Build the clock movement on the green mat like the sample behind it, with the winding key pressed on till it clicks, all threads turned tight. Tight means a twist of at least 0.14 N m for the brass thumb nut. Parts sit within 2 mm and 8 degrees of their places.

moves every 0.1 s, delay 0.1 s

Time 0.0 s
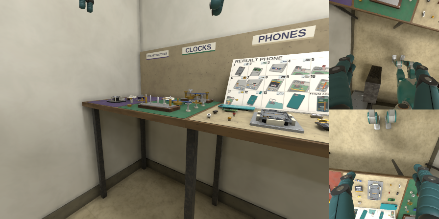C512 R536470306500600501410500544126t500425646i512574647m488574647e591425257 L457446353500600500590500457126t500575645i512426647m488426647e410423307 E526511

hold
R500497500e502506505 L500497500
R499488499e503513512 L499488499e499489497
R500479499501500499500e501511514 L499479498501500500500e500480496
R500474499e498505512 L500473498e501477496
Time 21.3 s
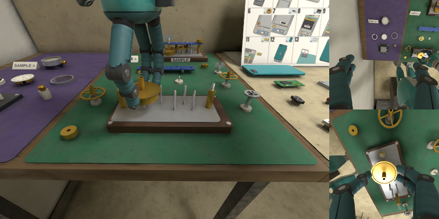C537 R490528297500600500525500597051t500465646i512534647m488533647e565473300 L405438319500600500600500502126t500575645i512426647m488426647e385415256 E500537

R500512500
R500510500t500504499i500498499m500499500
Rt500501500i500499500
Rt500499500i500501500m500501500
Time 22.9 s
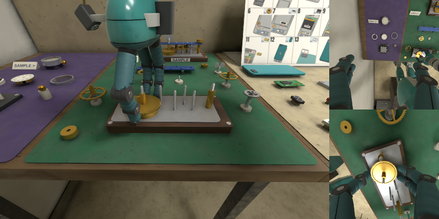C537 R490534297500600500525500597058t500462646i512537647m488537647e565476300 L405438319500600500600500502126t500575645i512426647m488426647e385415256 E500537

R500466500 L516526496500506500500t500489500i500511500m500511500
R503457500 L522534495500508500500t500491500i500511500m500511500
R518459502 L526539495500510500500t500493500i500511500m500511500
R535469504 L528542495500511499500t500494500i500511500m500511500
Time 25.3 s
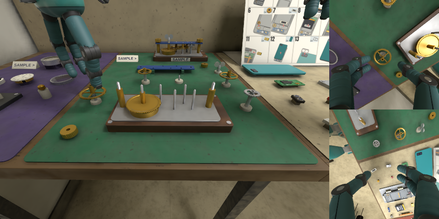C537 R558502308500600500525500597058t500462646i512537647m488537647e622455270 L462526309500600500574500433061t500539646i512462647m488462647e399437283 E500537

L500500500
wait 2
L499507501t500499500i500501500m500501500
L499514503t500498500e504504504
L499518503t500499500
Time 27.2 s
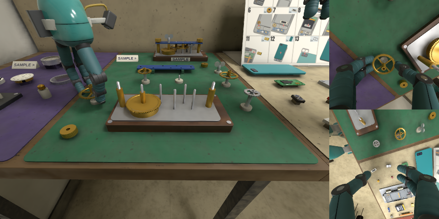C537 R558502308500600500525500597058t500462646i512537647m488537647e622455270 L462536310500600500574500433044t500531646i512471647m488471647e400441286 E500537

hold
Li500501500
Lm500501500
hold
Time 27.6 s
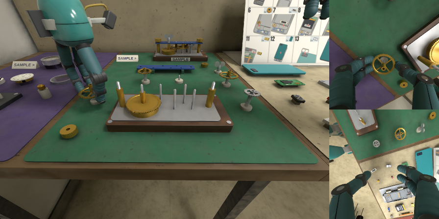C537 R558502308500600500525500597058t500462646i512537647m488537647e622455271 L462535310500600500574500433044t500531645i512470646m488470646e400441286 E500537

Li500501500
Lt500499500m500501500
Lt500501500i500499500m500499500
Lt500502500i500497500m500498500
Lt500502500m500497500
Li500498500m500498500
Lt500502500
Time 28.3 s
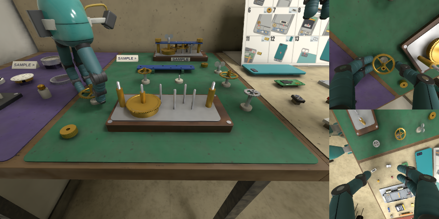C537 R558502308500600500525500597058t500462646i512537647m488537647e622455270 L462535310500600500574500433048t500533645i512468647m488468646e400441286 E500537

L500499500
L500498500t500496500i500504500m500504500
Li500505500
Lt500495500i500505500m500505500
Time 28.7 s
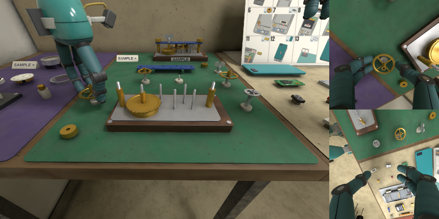C537 R558502308500600500525500597058t500462646i512537647m488537647e622455270 L462535310500600500574500433047t500532645i512469647m488469646e400441286 E500537

Lt500501500i500501500m500499500
Lt500498500m500501500
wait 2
Lt500499500m500501500
Lt500501500m500499500
Lt500502500i500499500m500498500
Lt500504500i500497500m500497500
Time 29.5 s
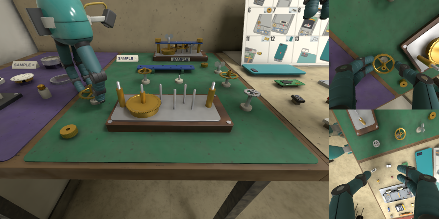C537 R558502308500600500525500597058t500462646i512537647m488537647e622455271 L462535310500600500574500433047t500533646i512469647m488468647e400441286 E500537

Lt500505500i500495500m500496500
Lt500507500i500493500m500494500
Lt500505500i500494500
hold
hold
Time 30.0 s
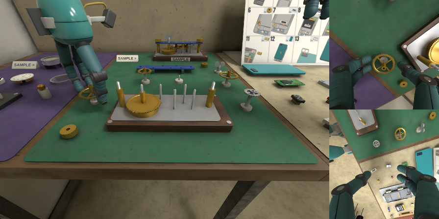C537 R558502308500600500525500597058t500462646i512537647m488537647e622455271 L462535310500600500574500433058t500539646i512463647m488463647e400441286 E500537

hold
L500496500
L500488500
L500481500
L499479500
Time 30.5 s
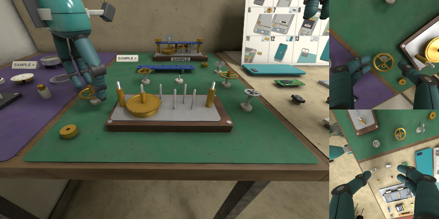C537 R558502308500600500525500597058t500462646i512537647m488537647e622455270 L462532310500600500574500433060t500539646i512462647m488462647e400440285 E500537

L500483501
L500490500
L500497500
hold
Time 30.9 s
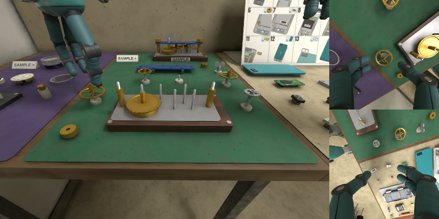C537 R558502308500600500525500597058t500462646i512537647m488537647e622455271 L462526310500600500574500433060t500539646i512462647m488462647e399436283 E500537

hold
L500500500
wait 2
L500507500t500498500i500501500m500501500
L500514499
L499517499t500499500e504505504
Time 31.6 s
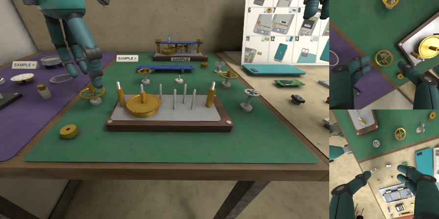C537 R558502308500600500525500597058t500462646i512537647m488537647e622455271 L462527310500600500574500433060t500539646i512462647m488462647e399437284 E500537

L499517500t500498500i500502500m500502500
L500515500t500497500i500503500m500503500
L500512499t500498500i500501500m500501500
L500505500i500502500m500502500
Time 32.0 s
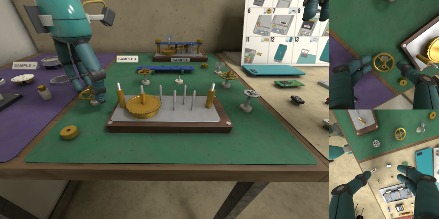C537 R558503308500600500525500597058t500462646i512537647m488537647e622455270 L461534310500600500574500433056t500537646i512464647m488464647e400440286 E500537

hold
hold
Lt500495500i500504500m500504500
Li500505500m500505500
Lt500494500i500505500m500505500
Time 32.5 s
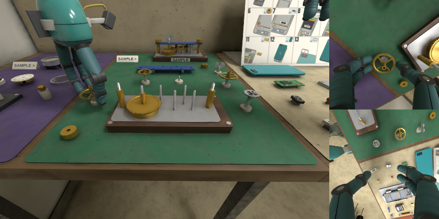C537 R558503308500600500525500597058t500462646i512537647m488537647e622455270 L461536310500600500574500433051t500534646i512466647m488467647e400441286 E500537

Lt500494500i500505500m500505500
Lt500499500i500505500m500505500
Lt500498500i500501500m500501500
Lt500497499
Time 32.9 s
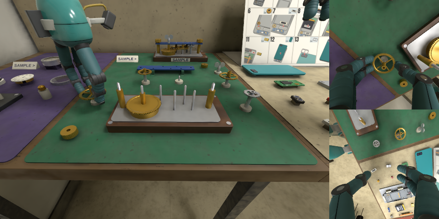C537 R558503308500600500525500597058t500462646i512537647m488537647e622455270 L461536310500600500574500433044t500532646i512470647m488471647e400441286 E500537

hold
hold
L500496500i500502499
L500491500
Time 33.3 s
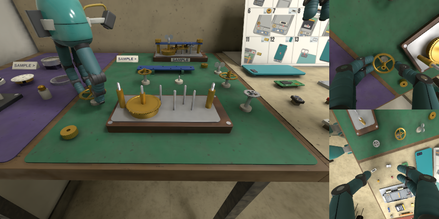C537 R558503308500600500525500597058t500462646i512537647m488537647e622455270 L461535310500600500574500433044t500531646i512469647m488470647e400441286 E500537

L500486500
L501483500
L505476499500502500500
L513470497499505500500
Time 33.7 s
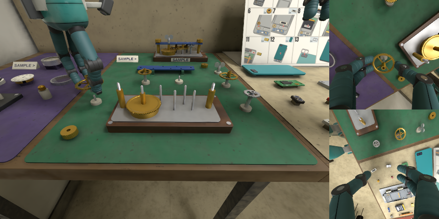C537 R558503308500600500525500597058t500462646i512537647m488537647e622455270 L462530310500600500574500433044t500531646i512470647m488470647e399438284 E500537

L528473494499512500500e519485506
L542481491500519500500
L549485489500522500500
L550487488500521500500
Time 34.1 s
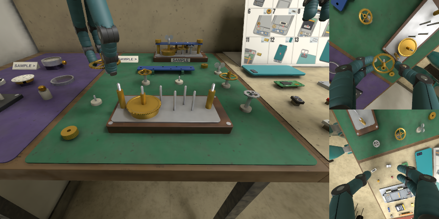C537 R558503308500600500525500597058t500462646i512537647m488537647e622455270 L476519307500600500559500419044t500531646i512469647m488470647e406433286 E500537

L548493489500521500500e541499514
L543500490500520500500e538500511
L529511493500513500500
L513517497
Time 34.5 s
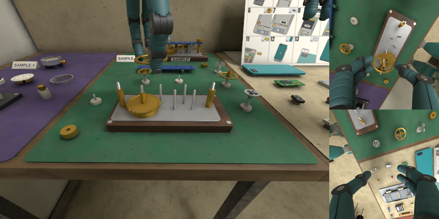C537 R558503308500600501525499597058t500462646i512537647m488537647e622455270 L495516303499600500532500405044t500531646i512469647m488470647e424433293 E500537

L503516499
L500507500500500499500
hold
hold
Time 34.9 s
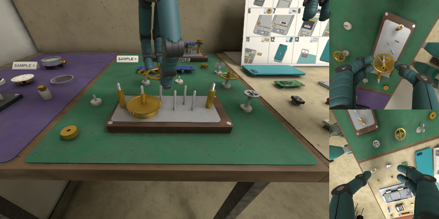C537 R558503308500600500525500597058t500462646i512537647m488537647e622455270 L497522302500600500531500405044t500531646i512469647m488470647e428436295 E500537

hold
L500500501
hold
L500500500
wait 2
L499501500
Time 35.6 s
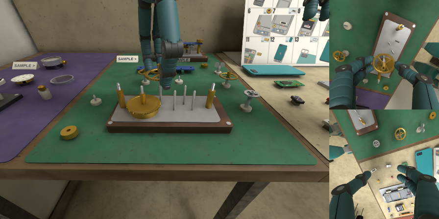C537 R558503308500600500525500597058t500462646i512537647m488537647e622455270 L497522303500600500531500405044t500531646i512469647m488470647e428436295 E500537

L499502500
L499503500
L500503499
hold
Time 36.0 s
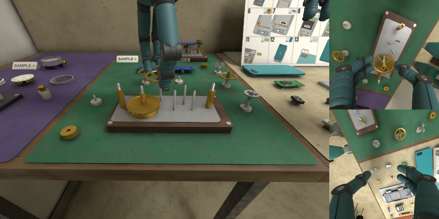C537 R558503308500600500525500597058t500462646i512537647m488537647e622455270 L496523303500600500531500405044t500531646i512469647m488470647e427436295 E500537

hold
hold
L500506500
L500512500
L500515500
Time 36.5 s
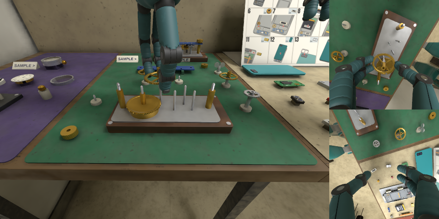C537 R558503308500600500525500597058t500462646i512537647m488537647e622455270 L496524302500600500531500405044t500531646i512469646m488470647e428437295 E500537

L501515500
L500514500
L500511500t500498500i500501500
L500507500t500499500m500501500
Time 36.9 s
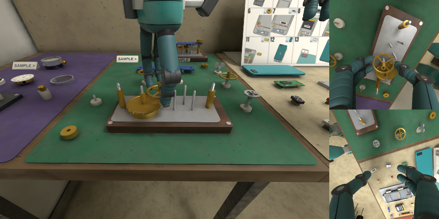C537 R558503308500600500525500597058t500462646i512537647m488537647e622455270 L497530302500600500531500405044t500531646i512469646m488470647e429441296 E500537

Lt500501500i500499500m500499500
Lt500502500i500498500m500498500
Lt500503500i500497500m500496500
Li500497500m500497500
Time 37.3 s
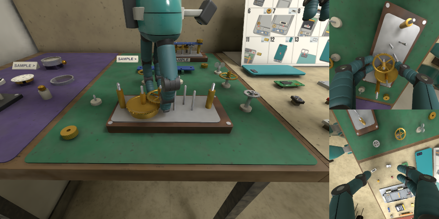C537 R558503308500600500525500597058t500462646i512537647m488537647e622455270 L497532302500600500531500405046t500532646i512468647m488469647e429442297 E500537

Lt500502500i500499500
hold
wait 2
R498502502500505500500t500502500i500499500m500499500 L500490500
R495505505500511500500t500505499i500496499m500496499 L497480500e495484495
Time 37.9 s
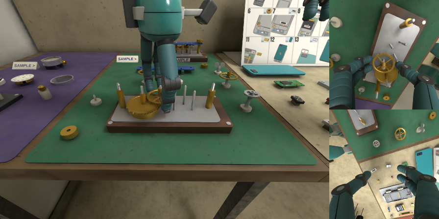C537 R558503308500600500525500597058t500462646i512537647m488537647e622455270 L497532302500600500531500405051t500534646i512467647m488467647e429442297 E500537

R492509509500519500500t500501500i500499500m500499500 L486472502e482479491
R490511512500526500500t500505500i500496500m500496500 L473469503
R488514513499530500500t500500501i500499500m500499500 L460472504
R487514514500531500500t500501500m500499500 L451477505
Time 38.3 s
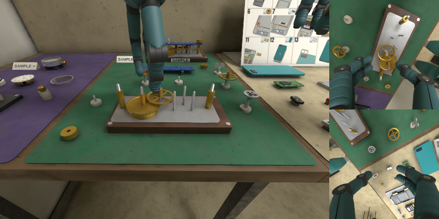C537 R555506310500600500545500589053t500464645i512535646m488535646e619457274 L493523303500600500531500405051t500534646i512467647m488467647e422435293 E500537

R487514514500532499500t500499500 L448481506500500500500
R487514515500532500500 L448482506e453492472
R487514515500532500500t500499500 L448482506e458493470
R488514514500533500500 L449481506e460495468
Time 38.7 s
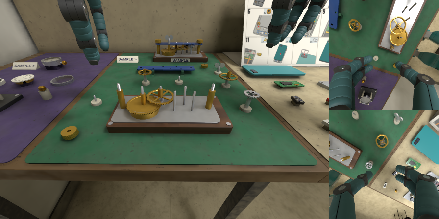C537 R549513317500600500584500555051t500465646i512534646m488534646e613461280 L469512305501600500531500405051t500534646i512467647m488467647e401431282 E500537

R487514514500532500500 L452482505
R487514514500532500500 L457484504
R487515514500532500500 L468489504
R488514514501532500500 L481493503
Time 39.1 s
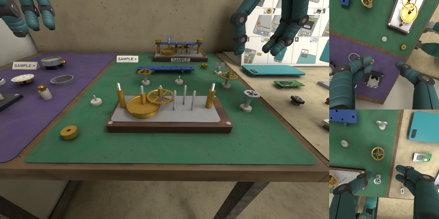C537 R543519323500600499600500510052t500465646i512534646m488534646e607465285 L448504307501600500531500405051t500534646i512467647m488467647e385430269 E500537

R490513513500529500500 L492497501
R491511511500524500500
R493507508500517500500
R496504505500511500500
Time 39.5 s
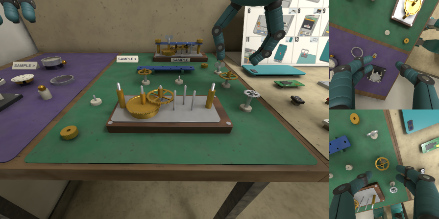C537 R538524328500600499595500468052t500465646i512534646m488534646e602469289 L443503307500600500531500405051t500534646i512467647m488466647e382431265 E500537

R498502502
hold
hold
hold
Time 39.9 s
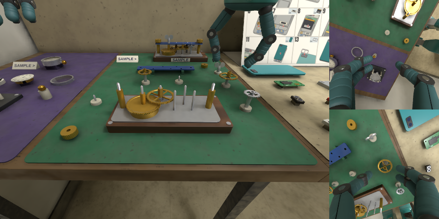C537 R537525330500600499591500459052t500465646i512534646m488534646e600470289 L443503307500600500531500405051t500534646i512467647m488466647e382431265 E500537

hold
R501507500t500502500i500499500m500499500
R502514501
R502518501
R501518501t500502499i500499500m500499500
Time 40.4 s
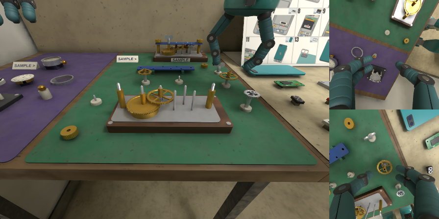C537 R538528330500600499591500459050t500466646i512533646m488533646e601471289 L443503307500600500531500405051t500534646i512467647m488466647e382431265 E500537

R500516500t500502500i500497500m500497500
R500512500t500502500i500499500m500499500
R500506500i500499500
Rt500502500i500499500m500499500
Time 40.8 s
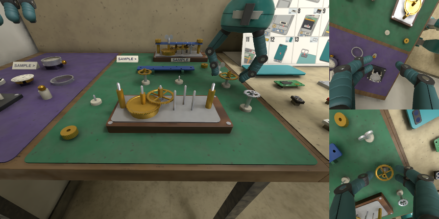C537 R538535330500600499591500459046t500468645i512532646m488532646e600474289 L443503307500600500531500405051t500534646i512467647m488466647e382431265 E500537

hold
Rt500505500i500495500m500495500
Rt500505500
Rt500505500i500495500m500495500
Rt500502500i500495500m500496500
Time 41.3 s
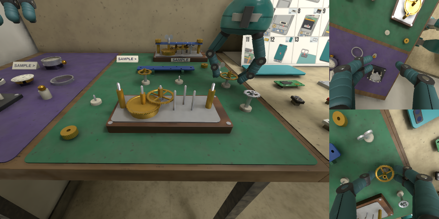C537 R538535330500600500591500459039t500472646i512528646m488528646e600475289 L443503307500600500531500405051t500534646i512467647m488466647e382431265 E500537

Rt500499500i500495500m500496500
Rt500502499i500499500m500499500
Ri500501500
Rt500504499m500501500
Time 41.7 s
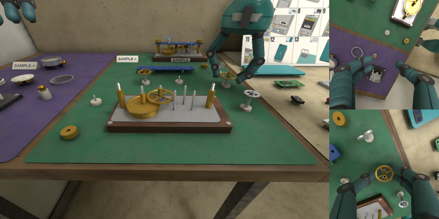C537 R538535330500600500591500459036t500472646i512525647m488526647e600475289 L443503307500600500531500405051t500534646i512467647m488466647e382431265 E500537

hold
hold
R500496500
R500491500
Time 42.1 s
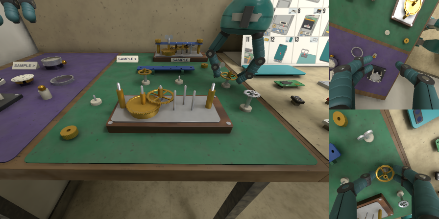C537 R538535330500600500591500459036t500474645i512527647m488527647e600475289 L443503307500600500531500405051t500534646i512467647m488466647e382431265 E500537

R500486500
R500484499t500501500i500498499m500498499
R497478498500502500500
R493473494500505500500
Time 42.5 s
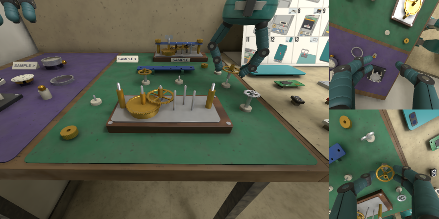C537 R538530330500600500591500459036t500474645i512527647m488527647e601472289 L443503307500600500531500405051t500534646i512467647m488466647e382431265 E500537

R484478486500516499500
R476488478500526499500
R470495474500531500500e487498508
R469497473500532500500
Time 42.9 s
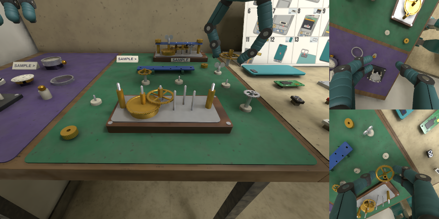C537 R531522324500600500580500440036t500473646i512527646m488527646e598469291 L443503307500600500531500405051t500534646i512467647m488466647e382431265 E500537

R469498472499533500500
R469497473499533500500
R469497473500533500500
R469497473500532500500
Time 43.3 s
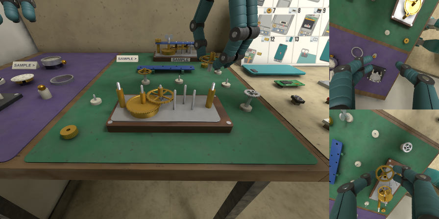C537 R520520314500600500548500412036t500473646i512527646m488527646e591469295 L443502307500600500531500405051t500534646i512467647m488466647e382430265 E500537

R470497473500531500500
R472498476499529500500
R480503483499521500500
R489507490499512500500
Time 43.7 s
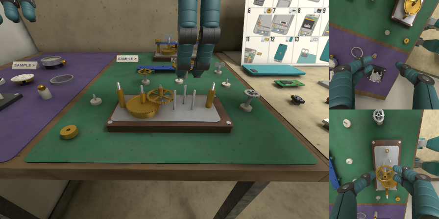C537 R505519301500600501499501400036t500473646i512527646m488527646e580470298 L443502307500600500531500405051t500534646i512467647m488466647e382430265 E500537

R496507496500505500500
R499504499
hold
hold
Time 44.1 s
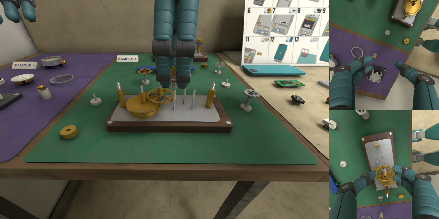C537 R502521298500600500488500401036t500473646i512527646m488527646e577472299 L443502307500600500531500405051t500534646i512467647m488466647e382430265 E500537

R500500500
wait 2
R500502500
R500503499
R501504499
R501504500
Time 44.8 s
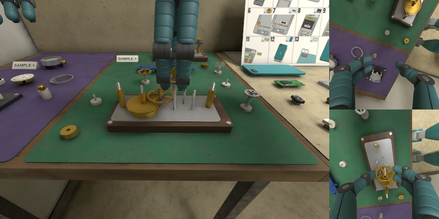C537 R502522298500600500488500401036t500473646i512527646m488527646e577472299 L443502307500600500531500405051t500534646i512467647m488466647e382430265 E500537

R500502500500501500500
hold
R500500500
hold
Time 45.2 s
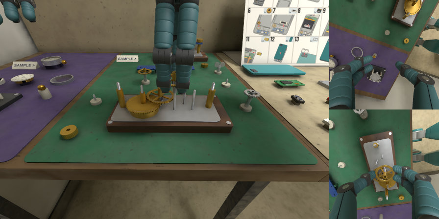C537 R503523298500600500487500401036t500473646i512527646m488527646e577473299 L443502307500600500531500405051t500534646i512467647m488466647e382430265 E500537

hold
R500501500500502500500
R500503500500505500500t500502499i500499500m500500501
R500505500500509500500
